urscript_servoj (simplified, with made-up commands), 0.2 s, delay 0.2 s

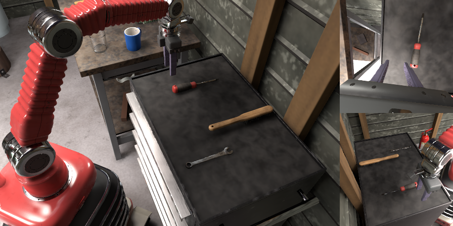R joints 26 25 79 0 75 22, 568 -262 67, 1 -1 -100, -74 -67 0, 54. Camera -273 -611 806, 61 26 -75, 38 -92 0
servoj([0.4455, 0.4410, 1.3834, -0.0020, 1.3079, 0.3856])
rq_move(147)

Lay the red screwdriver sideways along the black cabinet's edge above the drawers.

servoj([0.5397, 0.4483, 1.3741, -0.0082, 1.3153, 0.3007])
